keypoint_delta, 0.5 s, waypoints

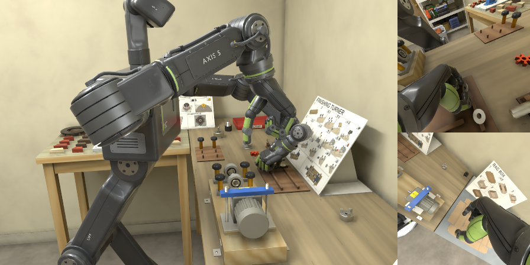R 119 238 685, -34 94 -4, 93 34 10, 26, tips 15 18 124, 15 75 126, 7 44 74, -10 40 66, -22 39 60. L 256 579 1319, -2 94 35, 100 0 6, 10, tips 17 -28 106, 18 -63 108, 6 -43 75, -10 -40 66, -21 -39 60. Base. Camera 1407, -1 29 96, 100 5 0

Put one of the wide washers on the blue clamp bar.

R499499501503502499503501500t500500500i500501500m500500500r500500500l500500500 L499501502491500498511500499t500497499i500504499m500500497r500500497l501500497 B500500501
